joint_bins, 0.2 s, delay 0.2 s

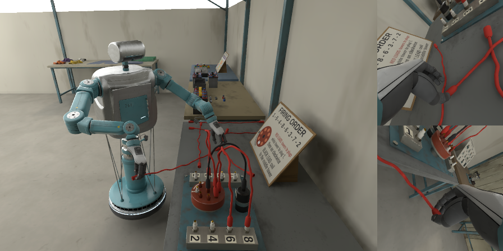R joints 79 36 -80 86 35 -76 54, 627 -248 54, -2 -26 -97, 100 -7 0, 12, tips 15 32 124, 22 60 125, 4 59 125. L joints 57 33 -43 82 30 -72 28, 641 276 41, 0 11 -99, -100 2 0, 32, tips 15 -23 124, 21 -70 126, 4 -71 125. Torso joints 267. Base. Camera 1459 -606 699, -71 57 -41, 63 77 -2

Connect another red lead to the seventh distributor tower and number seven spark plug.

128 128 128 128 128 128 128 0 128 128 128 128 128 128 128 128 128 125 127 127 125 126 133 128 84 128 128 128 128 128 128 128 128 128 128 128 128 128
